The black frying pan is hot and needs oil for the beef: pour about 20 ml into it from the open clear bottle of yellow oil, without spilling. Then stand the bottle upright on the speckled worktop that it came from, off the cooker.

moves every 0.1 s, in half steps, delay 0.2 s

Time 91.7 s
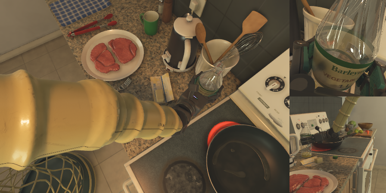C567 R557636319566526571573500432076e457522253

R499464492509502512500
R498460486515502516500
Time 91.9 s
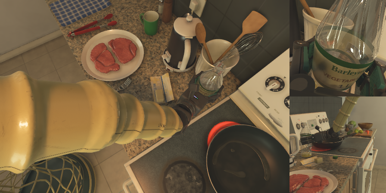C567 R558635319566526571573503431075e457520251

R500462480520504523500
R504466475524504525500
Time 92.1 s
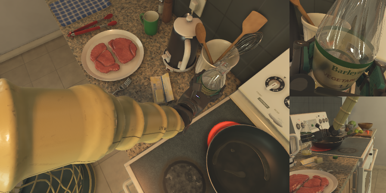C567 R557630317565526572572511431075e457518244

R504470471525504526500e514486425
R502474467524504528500e505488446
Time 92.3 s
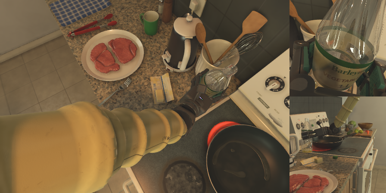C567 R558627315564526573569524431075e459516235

R501478466524504528500e501488456
R500480463522504527500e501492458
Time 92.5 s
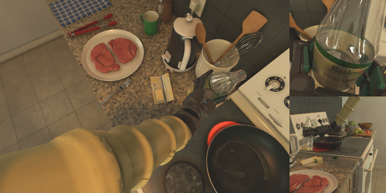C567 R558625312562526574566534433075e460515231

R500482460522504527500e503494460
R504486458524504528500e504496461
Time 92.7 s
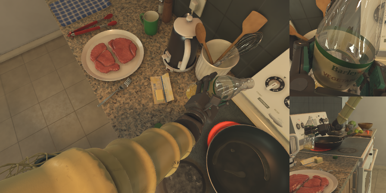C567 R559623308561526575560547435075e460514226

R505492456524504528500e505498464
R506496455521504528500e504498465
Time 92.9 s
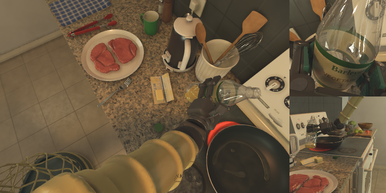C567 R559621304559526576554558439075e460513222

R504496455521502528500e504500468
R502494457524502528500e505502474
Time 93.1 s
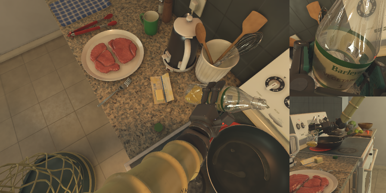C567 R560621299558525578546569444075e461513218

R502498457523502530500e504502481
R502502457521502528500e505504486
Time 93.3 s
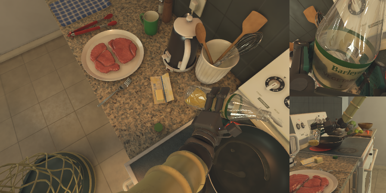C567 R560621293555524580535580451075e461513213

R502504457521502528500e507506490
R502506457523502530500e509508494
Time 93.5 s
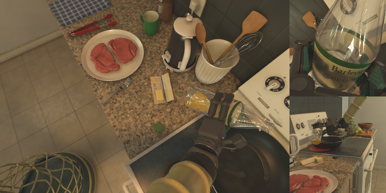C567 R561621288553524581526587458075e462513211

R504508458523502530500e510510500
R504510461521502528500e510512503
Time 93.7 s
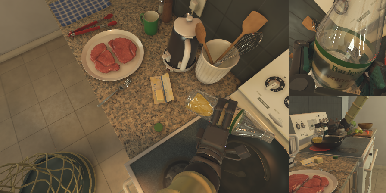C567 R561622283551523583515593465075e462513210

R504512465521502528500e512514507
R502512467521500528500e513514512
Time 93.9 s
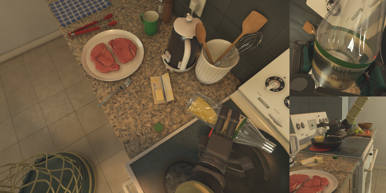C567 R562623280549522584507595471075e463514211

R502512471518500526500e511514518
R501510478514500521500e509514524
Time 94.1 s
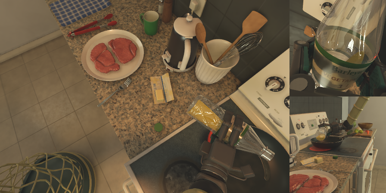C567 R562624276548521586496598479075e464515211

R500506487512500514500e506512525
R496502492508500509500e504508521
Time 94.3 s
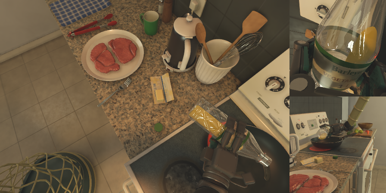C567 R563626273545519587485598486075e466518214

R495496496e503504512
hold
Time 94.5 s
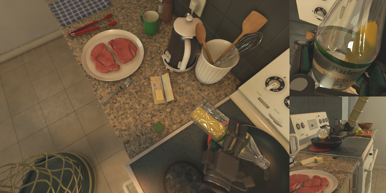C567 R563627272544518588481598489075e466518217

R493494502500500500500
hold
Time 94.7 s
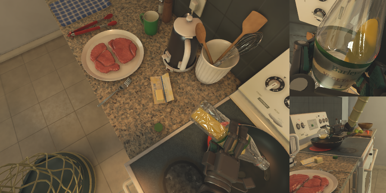C567 R564627271544518588481598489075e465518218

hold
R492494501
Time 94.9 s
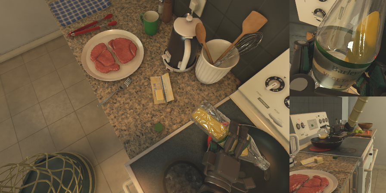C567 R564627271544518588481598489075e465517218

hold
R492496501
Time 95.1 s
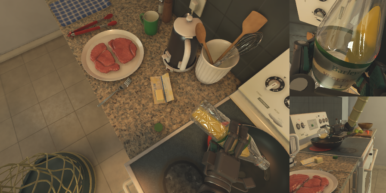C567 R563627272544518588481598489075e464516218

R492496501
hold
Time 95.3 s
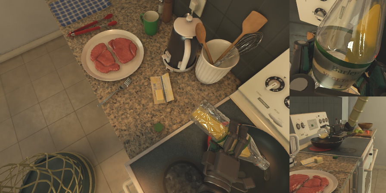C567 R563627272544518588481598489075e464516218

hold
R497502500
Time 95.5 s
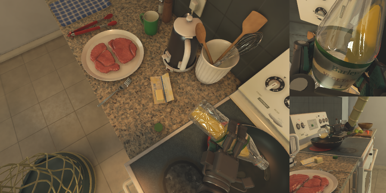C567 R562626272544518588481598489075e464516218

hold
hold
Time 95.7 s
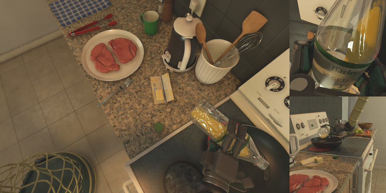C567 R562626272544518588481598489075e464516218

hold
hold
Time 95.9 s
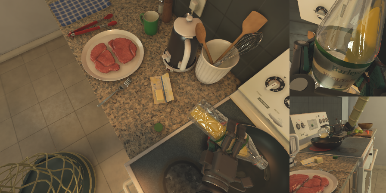C567 R562626272544518588481598489075e464516218

hold
hold
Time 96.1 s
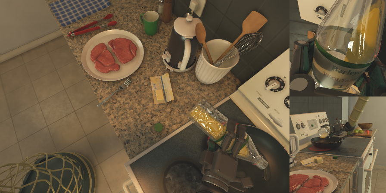C567 R562626272544518588481598489075e465517218

hold
hold
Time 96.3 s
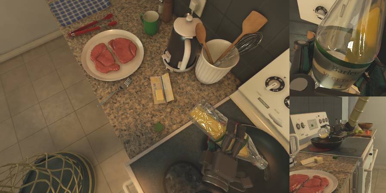C567 R562626272544518588481598489075e465518218

hold
hold
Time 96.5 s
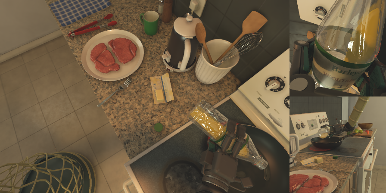C567 R562627272544518588481598489075e466518218

hold
R497494500
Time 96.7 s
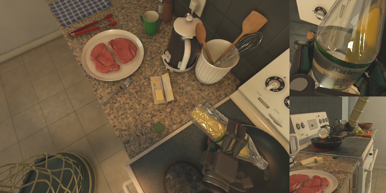C567 R562627272544518588481598489075e466518218

hold
hold
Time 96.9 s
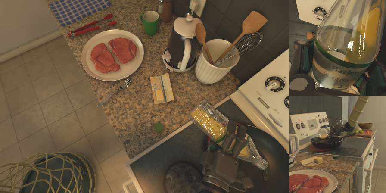C567 R562627272544518588481598489075e466518218

hold
hold
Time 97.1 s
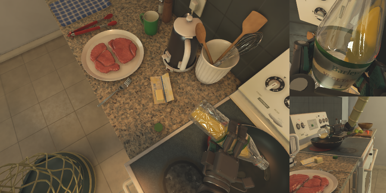C567 R563627272544518588481598489075e465517218

hold
hold
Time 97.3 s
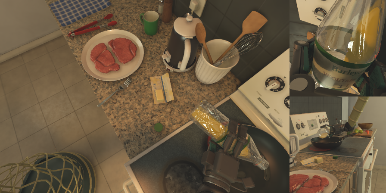C567 R563627272544518588481598489075e465517218

hold
R494498501
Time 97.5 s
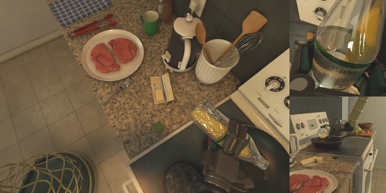C567 R563626272544518588481598489075e464516218

R496498499502500501500
R498498499505500506500e518520503
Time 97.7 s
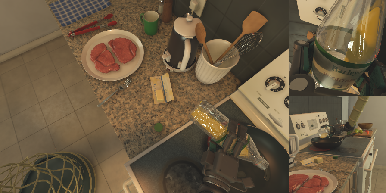C567 R562626272544518588481598489075e464516218

R500496497508500509500e517522510
R501492498510500510500e516520512
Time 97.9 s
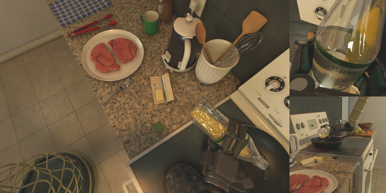C567 R562626272544518588479597491075e464516218

R501490498510500510500e514518508
R501492498
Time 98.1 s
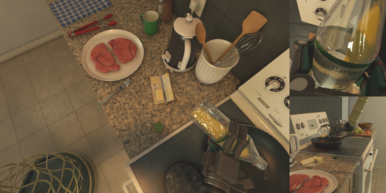C567 R562626271544517588476597494075e464517219

hold
hold
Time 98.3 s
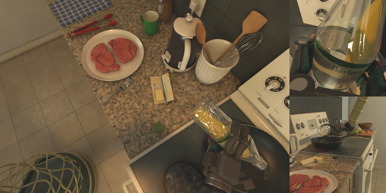C567 R562624271543515589473596497075e465517221

hold
hold
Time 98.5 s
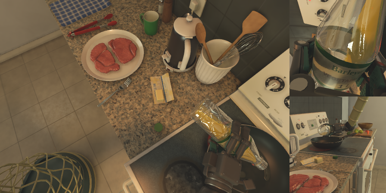C567 R562624271543515589473596497075e465518221

hold
R501502498
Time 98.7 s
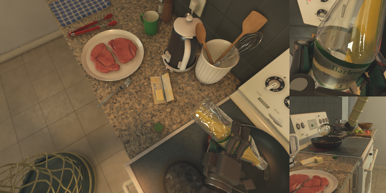C567 R563624271543515589473596497075e465518220

R504504498
hold
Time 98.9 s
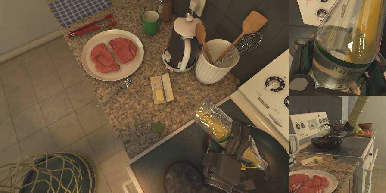C567 R563624271543515589473596497075e465518220

R500500500
hold
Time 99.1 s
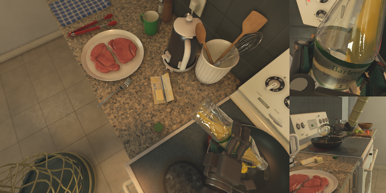C567 R563625271543515589473596497075e466519220

hold
R497496500
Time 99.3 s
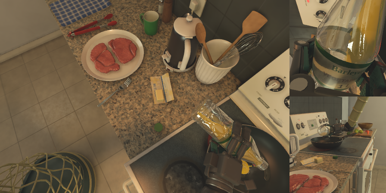C567 R564625271543515589473596497075e466519220

hold
R494496501
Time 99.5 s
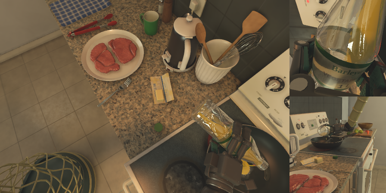C567 R564625271543515589472596497075e466519220

hold
hold
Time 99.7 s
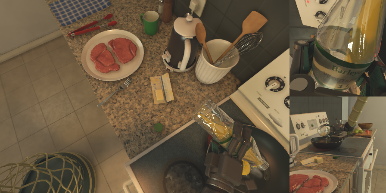C567 R564625271543515589472596497075e466518220

hold
hold
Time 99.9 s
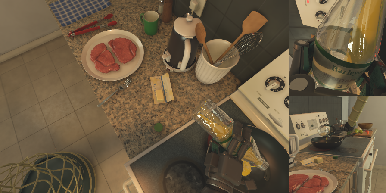C567 R564625271543515589472596497075e465518220

hold
hold
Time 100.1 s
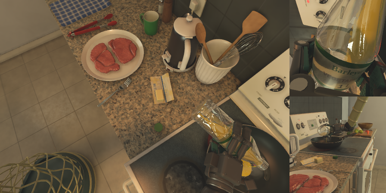C567 R564625271543515589472596497075e465518220

hold
hold
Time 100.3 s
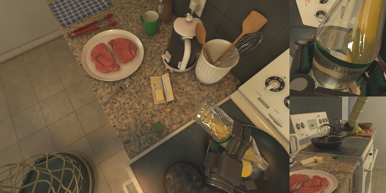C567 R564625271543515589473596497075e465518220

hold
hold
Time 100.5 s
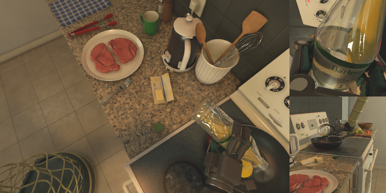C567 R563625271543515589473596497075e465518220

hold
hold
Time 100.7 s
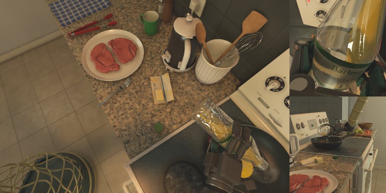C567 R563625271543515589473596497075e465518220

hold
hold
